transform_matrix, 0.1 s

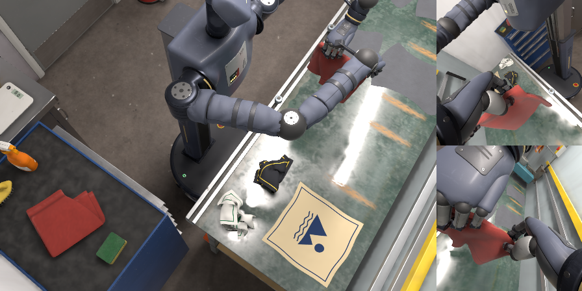R 478 266 407, 0 -1 -100, 17 98 -1, 2, tips 19 43 122, 21 61 126, 4 59 125, -12 53 122, -27 54 109. L 343 289 408, 0 0 -100, 18 98 0, 1, tips 15 -44 121, 22 -60 126, 3 -59 125, -13 -55 122, -28 -54 109. Base. Camera 490 -644 1581, -22 31 -92, 84 55 -2
right matrix: -0.985 0.173 0.002 0.478 0.173 0.985 -0.007 0.266 -0.003 -0.007 -1.000 0.407; gripper: 0.002; thumb: 0.019 0.043 0.122; index: 0.021 0.061 0.126; middle: 0.004 0.059 0.125; ring: -0.012 0.053 0.122; little: -0.027 0.054 0.109
left matrix: -0.984 0.177 -0.003 0.343 0.177 0.984 0.004 0.289 0.004 0.003 -1.000 0.408; gripper: 0.001; thumb: 0.015 -0.044 0.121; index: 0.022 -0.060 0.126; middle: 0.003 -0.059 0.125; ring: -0.013 -0.055 0.122; little: -0.028 -0.054 0.109
base: 0.000 0.000 0.000

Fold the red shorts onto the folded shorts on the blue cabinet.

right matrix: -0.985 0.175 0.003 0.479 0.175 0.985 -0.008 0.266 -0.005 -0.007 -1.000 0.407; gripper: 0.000; thumb: 0.021 0.077 0.101; index: 0.020 0.035 0.115; middle: 0.005 0.046 0.119; ring: -0.012 0.052 0.122
left matrix: -0.984 0.176 -0.002 0.342 0.176 0.984 0.004 0.289 0.003 0.004 -1.000 0.408; gripper: 0.000; thumb: 0.021 -0.077 0.101; index: 0.019 -0.034 0.114; middle: 0.004 -0.047 0.119; ring: -0.012 -0.052 0.121
